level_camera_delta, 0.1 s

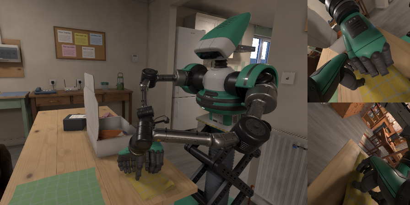R 10 390 608, -11 99 -8, 46 -2 -89, 33, tips 15 22 124, 21 70 125, 4 71 125, -12 72 121, -27 73 109. L -58 390 565, 0 100 0, 47 0 -88, 34, tips 15 -22 124, 21 -71 125, 4 -71 125, -12 -71 121, -28 -74 109. Base. Camera 1205, 1 21 98, 100 -3 0

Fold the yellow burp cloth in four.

R500503500500500500501t500500501i500501500m500500500l499499500 L500504500500500500493t501492499i500503500m500501500r500505500l500505500 B500500500
